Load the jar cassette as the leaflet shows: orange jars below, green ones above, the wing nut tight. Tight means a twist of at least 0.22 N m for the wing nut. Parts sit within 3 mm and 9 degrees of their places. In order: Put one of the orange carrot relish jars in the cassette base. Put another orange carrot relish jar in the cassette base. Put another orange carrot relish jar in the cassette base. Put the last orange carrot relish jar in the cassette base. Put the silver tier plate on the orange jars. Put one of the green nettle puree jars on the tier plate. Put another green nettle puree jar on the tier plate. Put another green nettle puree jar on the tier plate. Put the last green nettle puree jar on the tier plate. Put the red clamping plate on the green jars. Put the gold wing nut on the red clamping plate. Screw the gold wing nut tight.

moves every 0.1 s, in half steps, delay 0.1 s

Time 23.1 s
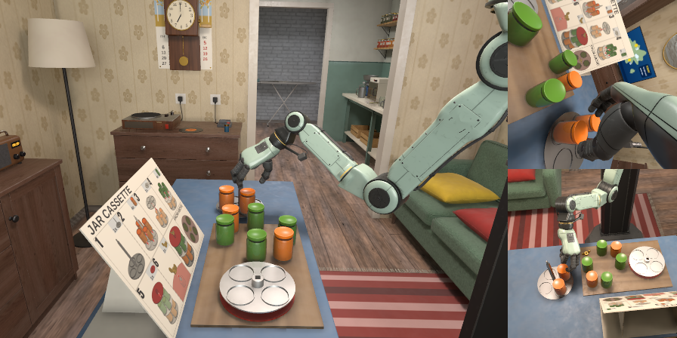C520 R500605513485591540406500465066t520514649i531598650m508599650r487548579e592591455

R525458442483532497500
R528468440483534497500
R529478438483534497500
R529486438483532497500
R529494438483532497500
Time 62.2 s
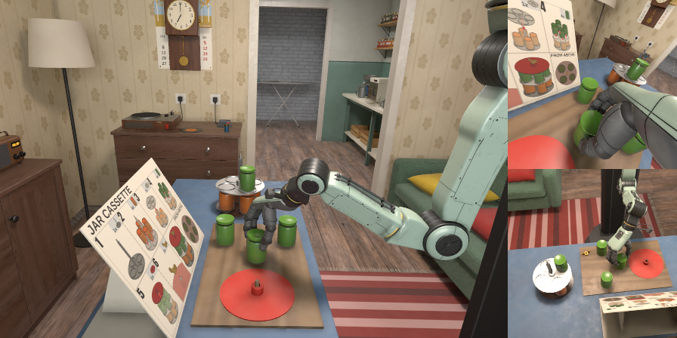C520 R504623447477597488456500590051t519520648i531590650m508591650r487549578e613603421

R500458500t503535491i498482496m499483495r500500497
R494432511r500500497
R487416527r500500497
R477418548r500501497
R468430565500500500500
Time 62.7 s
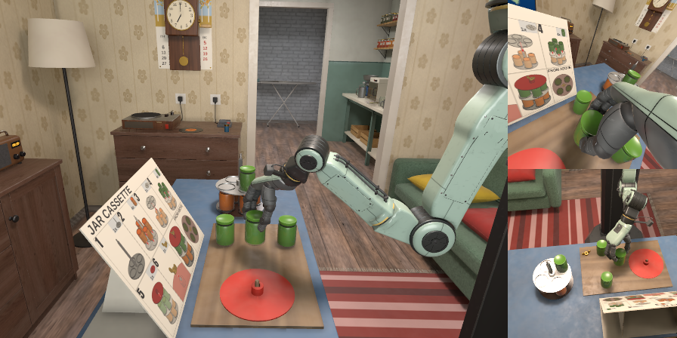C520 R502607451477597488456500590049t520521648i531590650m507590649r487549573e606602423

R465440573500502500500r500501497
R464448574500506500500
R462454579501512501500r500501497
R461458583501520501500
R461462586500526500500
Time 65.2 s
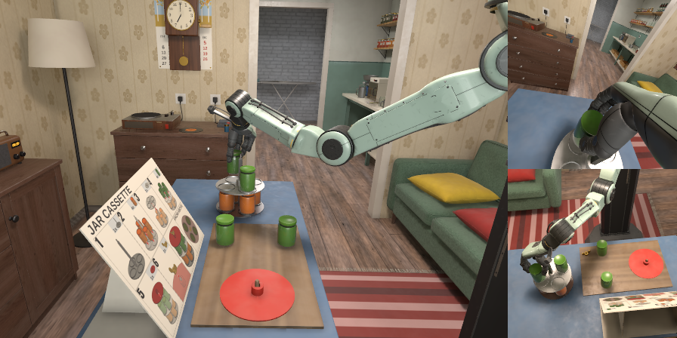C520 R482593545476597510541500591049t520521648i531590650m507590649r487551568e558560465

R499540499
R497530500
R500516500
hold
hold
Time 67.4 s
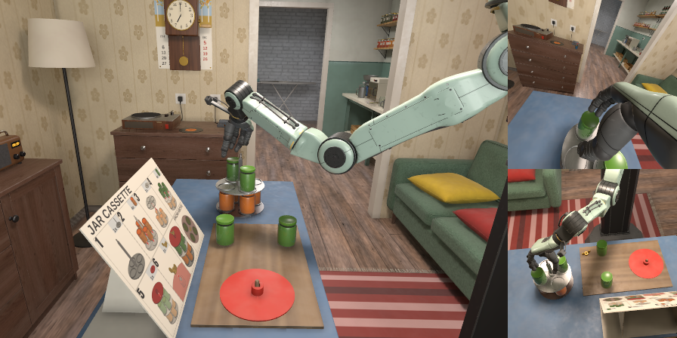C520 R478583531470595511534499594066t519513649i531599650m508599650r487549579e558565458

R494524397501476516500
R502532398503474517500
R507540398503474517500
R511542400501474518500
R514544403500474520500
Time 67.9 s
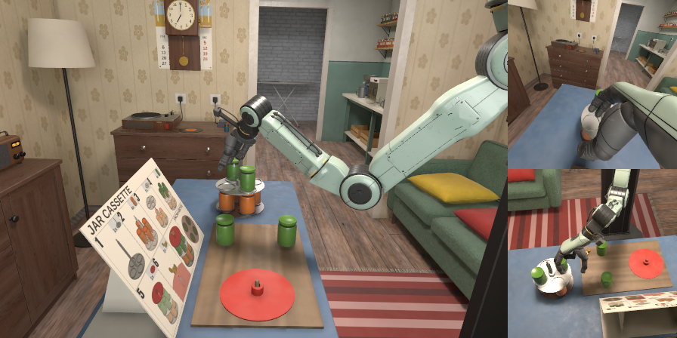C520 R476588503455589506512499599066t519513649i531598650m508599650r487549579e572584442

R516548404498474518500
R516552407497476517500
R514558411498476516500
R511562425497480514500
R508566448497484511500
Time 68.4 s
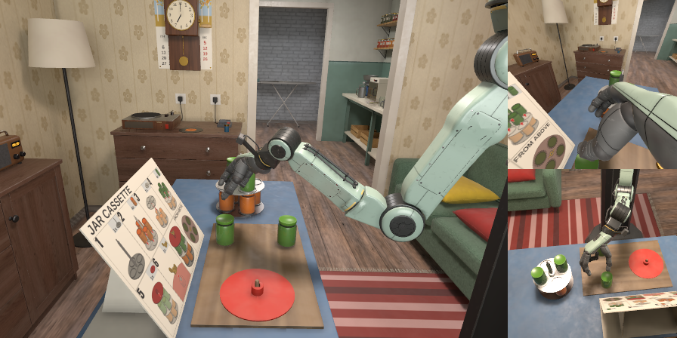C520 R480602474440580493487499599066t519513649i531598650m508599650r487549579e598599428

R503550472498490507500
R502524490
hold
hold
R500506500
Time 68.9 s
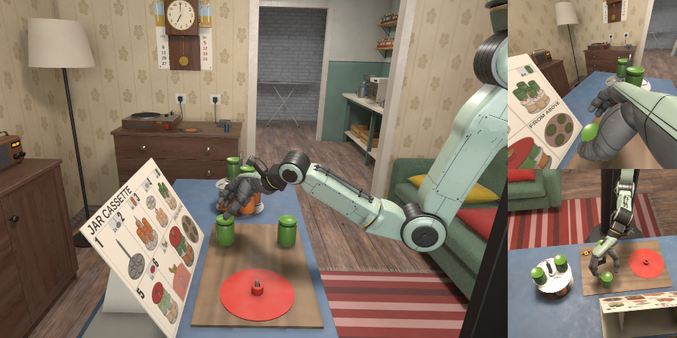C520 R481610469437577488481500598066t519513649i531598650m508599650r487549579e604601426

R500530500
R500556500499498501500
R500560500
R500550500t500502500i500498500m500498500
R500530500t500505500i500495500m500495500
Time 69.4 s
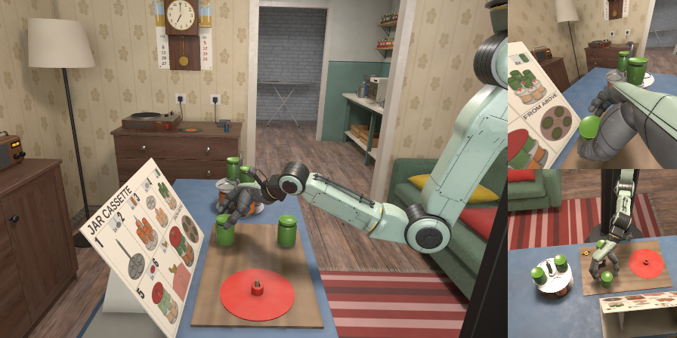C520 R480620469437576487480500598066t519513649i531598650m508599650r487549579e607602426

R501514499m500495500
Rt500505500i500495500m500495500
Rt500504500i500495500m500499500
Rt500504500i500495500
R500502500t500504500i500495500
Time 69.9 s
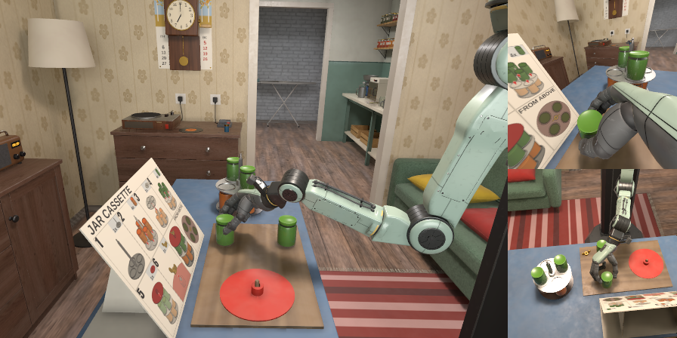C520 R481623468437576487480500598054t520519649i531592650m508594650r487549579e608602426

Rt500504500i499497500m500496499
Rt501517497i499492498m500490497r500500498
R500498500t502530493i498486497m499484496r500500496
R500476500t503534491i498484496m499483495
R501448501t503534491i498482497m499482496r500500497
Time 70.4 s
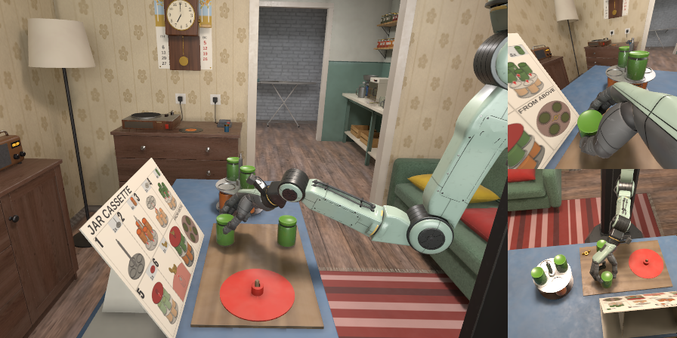C520 R481622468437576487481501598049t519522649i530589650m508592649r487549576e607602426

R505422511m500482495r500500497
R512410524r500500497
R522412540i499483496r500500497
R530422554r500501497
R534428564
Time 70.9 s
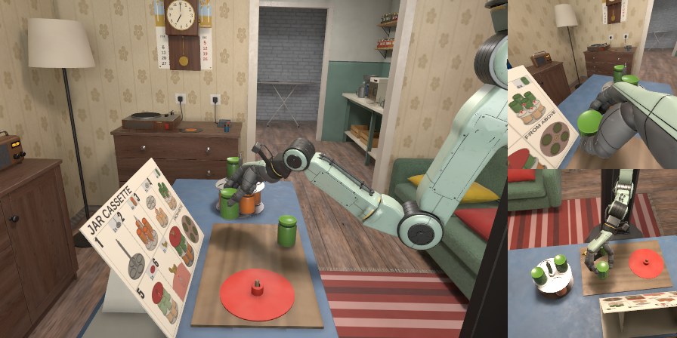C520 R484601475437576487481500598049t519522649i531588650m508592650r487549572e603601428

R536432568r500501497
R536434571
R536438571
R534442575r500502498
R531446578
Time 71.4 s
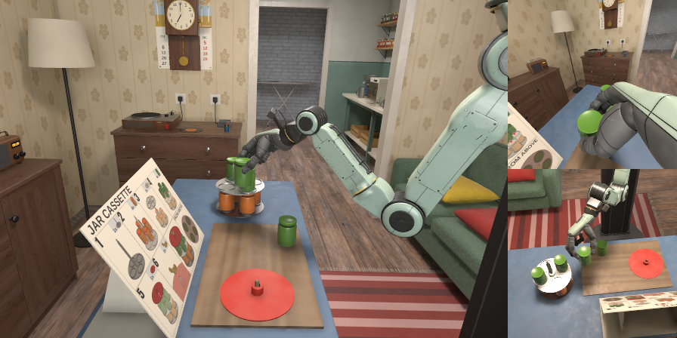C520 R494582494437576487480501598049t519522649i531588650m508592650r487550568e598598438

R530452582501502499500
R528460587
R524472594
R520486598
R514510595
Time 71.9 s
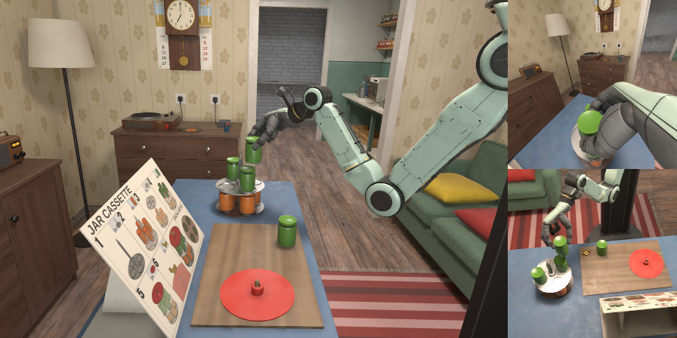C520 R501572519437577487481500598049t519522649i531588650m508592650r487552567e593592453

R507534588
R500560572
R496576554
R497582531
R496570513
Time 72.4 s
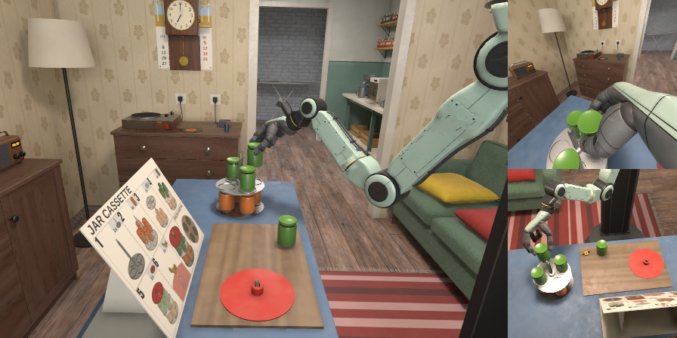C520 R502585539437577487480501598049t519522649i531588650m508592650r487552567e595589461

R499542504
R501516499
hold
hold
hold
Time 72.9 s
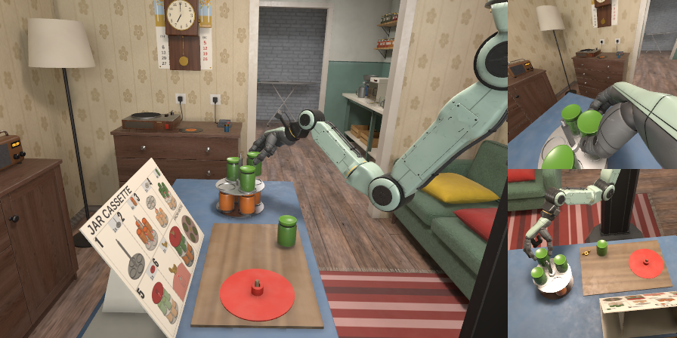C520 R502593540437577488481500598049t519522649i531588650m508592650r487552567e597591459

hold
R499500499
hold
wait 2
R501520499
R501538499
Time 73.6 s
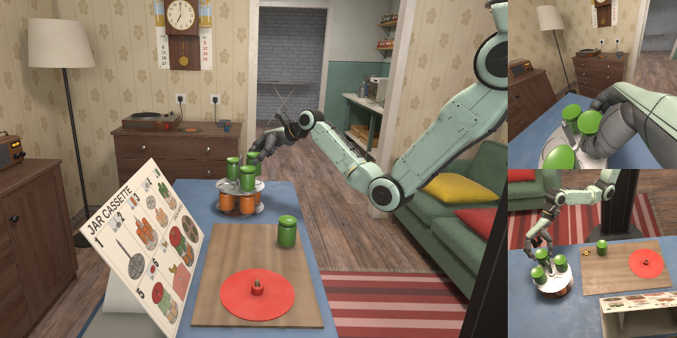C520 R502593540437577488481500598049t519522649i531588650m508592650r487552567e597591458

R501538499
R501524499
R501512499
hold
hold
